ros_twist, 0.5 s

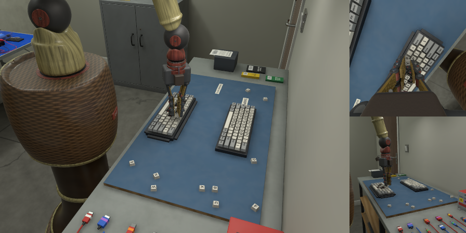R 444 -10 82, 0 -1 -100, -94 -33 0, 14. Base. Camera 531 -876 657, -9 82 -57, 99 11 0

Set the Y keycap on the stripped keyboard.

twist: {linear: {x: 0.004, y: 0.112, z: -0.018}, angular: {x: 0.01, y: 0.01, z: -1.01}}
gripper: {position: 0.009}
cmd_vel: {linear: {x: 0.000, y: 0.000}, angular: {z: 0.000}}
